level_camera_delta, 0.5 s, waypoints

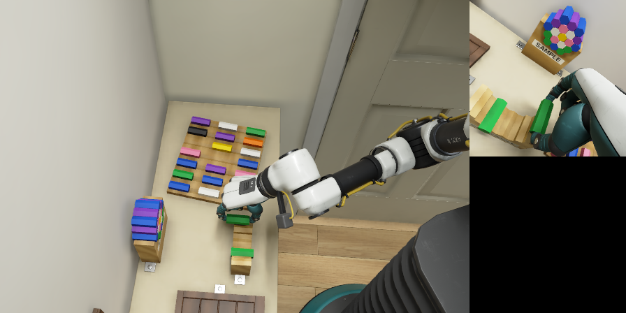R 28 937 422, -2 100 -5, -100 -1 8, 32, tips 15 15 125, 15 78 125, 6 44 65, -10 42 57, -22 41 52. Camera 1040, 2 85 53, 100 -2 0

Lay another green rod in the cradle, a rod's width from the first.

R514521476500498499485t501507499i501492499m500500501r500500500l501499501
